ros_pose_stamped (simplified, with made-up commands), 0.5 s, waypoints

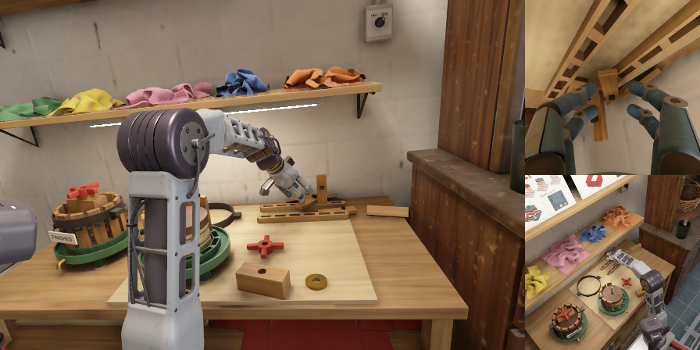R 876 -212 87, 51 -38 -78, 72 68 14, 42, tips 18 -29 147, 18 29 146, -18 29 146, -18 -29 146. Base. Camera -54 -240 458, 94 14 -31, 11 -99 -11
pose: {position: {x: 0.8756, y: -0.2120, z: 0.0868}, orientation: {x: 0.392, y: 0.857, z: -0.070, w: 0.327}}
gripper: {position: 0.0424}
thumb: {thumb_x: 0.0179, thumb_y: -0.0291, thumb_z: 0.1465}
index: {index_x: 0.0184, index_y: 0.0293, index_z: 0.1464}
middle: {middle_x: -0.0184, middle_y: 0.0291, middle_z: 0.1464}
ring: {ring_x: -0.0184, ring_y: -0.0288, ring_z: 0.1464}
base: {forward: 0.0000, left: 0.0000, turn_left: 0.000}

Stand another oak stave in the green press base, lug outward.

pose: {position: {x: 0.8999, y: -0.2395, z: 0.0550}, orientation: {x: 0.401, y: 0.848, z: -0.080, w: 0.337}}
gripper: {position: 0.0422}
thumb: {thumb_x: 0.0179, thumb_y: -0.0289, thumb_z: 0.1465}
index: {index_x: 0.0184, index_y: 0.0296, index_z: 0.1464}
middle: {middle_x: -0.0184, middle_y: 0.0289, middle_z: 0.1464}
ring: {ring_x: -0.0184, ring_y: -0.0281, ring_z: 0.1462}
